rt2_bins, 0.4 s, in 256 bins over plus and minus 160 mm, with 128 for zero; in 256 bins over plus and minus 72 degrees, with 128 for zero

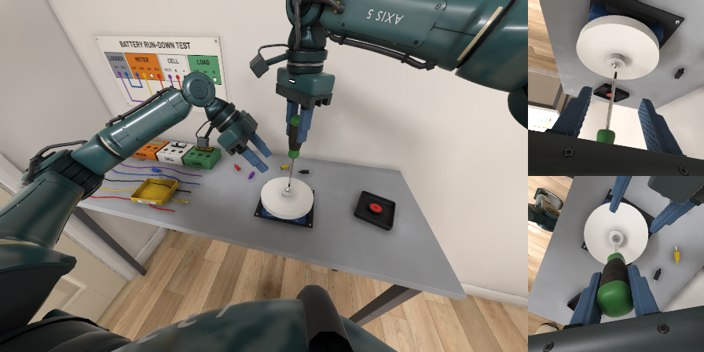R 477 40 1061, 0 0 -100, 73 69 -1, 29. L 471 110 982, 6 -65 -76, 100 8 1, 56. Base. Camera 111 21 1243, 74 19 -65, 25 -97 0

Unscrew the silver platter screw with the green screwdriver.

0 125 127 128 128 128 37 255 128 128 128 128 128 128 126 128 128 128
